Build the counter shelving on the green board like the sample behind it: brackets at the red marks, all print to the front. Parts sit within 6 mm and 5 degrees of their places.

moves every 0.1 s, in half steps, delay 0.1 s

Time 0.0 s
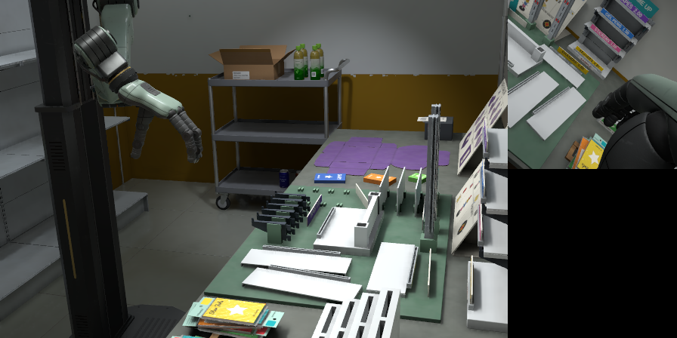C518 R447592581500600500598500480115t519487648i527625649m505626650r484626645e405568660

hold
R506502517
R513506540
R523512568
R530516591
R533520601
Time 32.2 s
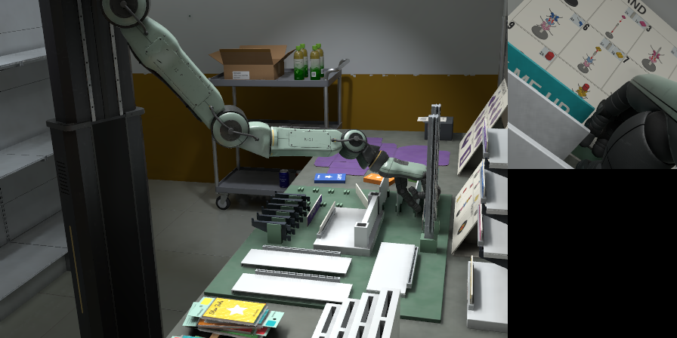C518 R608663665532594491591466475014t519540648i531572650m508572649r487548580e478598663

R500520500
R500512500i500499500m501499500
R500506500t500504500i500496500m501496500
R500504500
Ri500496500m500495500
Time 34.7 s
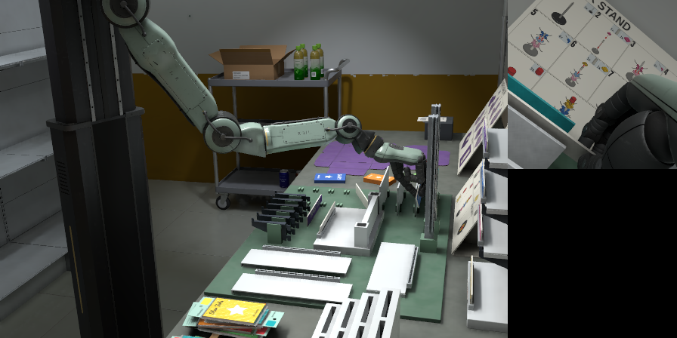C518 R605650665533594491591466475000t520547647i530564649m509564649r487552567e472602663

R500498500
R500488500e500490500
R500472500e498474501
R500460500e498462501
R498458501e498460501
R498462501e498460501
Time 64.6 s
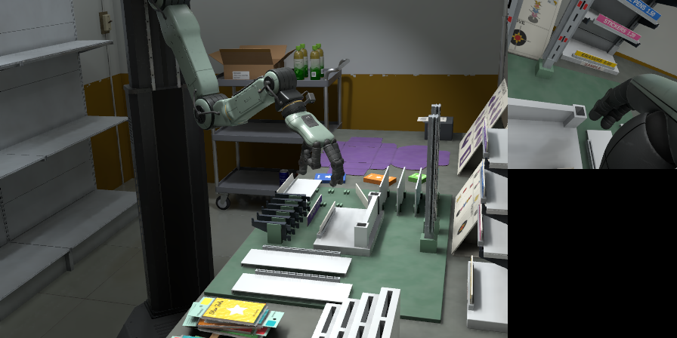C518 R541628648500600500565500424104t519494649i531618650m509618650r487548580e466601728

B500500547
B500500541
R497500499 B500500535
B500500527
B500500519
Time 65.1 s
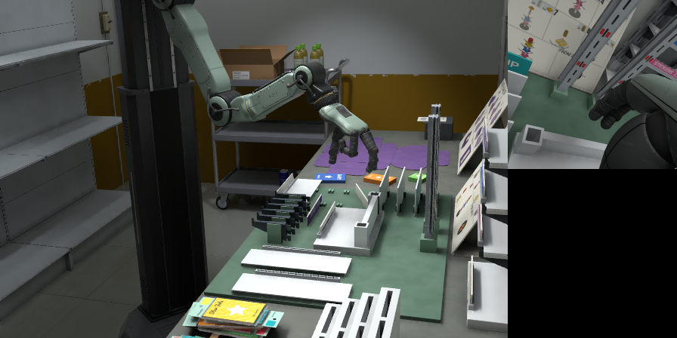C518 R561628669500600500577500436104t519494649i531618650m509618650r487548580e473601735

B500500511
R499500496
hold
hold
hold
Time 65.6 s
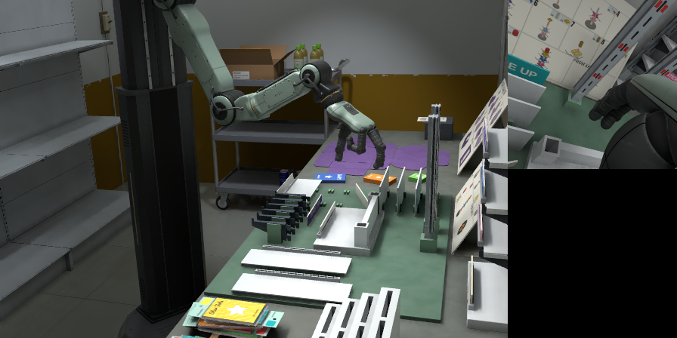C518 R564628672500600500579500438104t519494649i531618650m509618650r487548580e474601736

hold
hold
Rt500499499i499501500m499501500r500500503
Rt500496499i498504500m499503500r500497519
Rt500494499i497503501m498506500r498520552
Rt501494499i497505499m497506500r496558561
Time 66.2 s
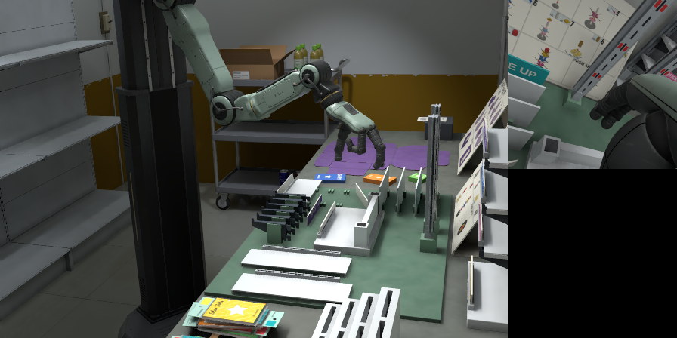C518 R564628672500600500579500438112t519490648i529622650m507621650r486547605e474601736

Rm498505500r498576541
Ri499503499r499558512
Rt500499500r501521499
Rr500508498
Rr500504499
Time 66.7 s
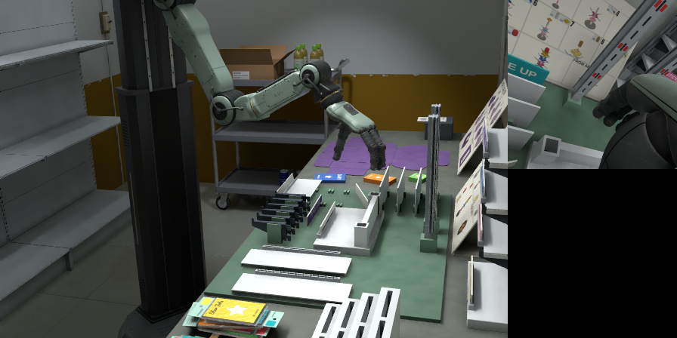C518 R564628672500600500579500438115t520487647i527626649m505626650r484624646e474601736

hold
R504496501496500501500t500502501i500494501m500497500r500497500
R520482502487496506500t500506501i500491501m500494500r500492500
R539464504475494513500t500509501i500489501m500491500r500489500
R558448508464490518500t500511501i500490500m500490500r500489500
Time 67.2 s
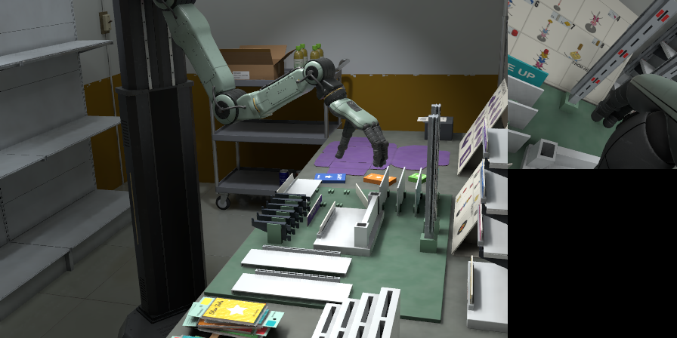C518 R568624672495599490580498440107t519491648i527616650m505620650r484618645e479599737

R566440510457488523500t500509500i500490500m500490500r500490500
R570438506455488523500t500506500i500490500m500489500r500490500
R570440502453488524500t500503498i500490500m500489500r500490500
R569442498453488524500t500503498i500489500m500489500r500489500
R568444494455488523500t500506500i500489500m500489500r500489500
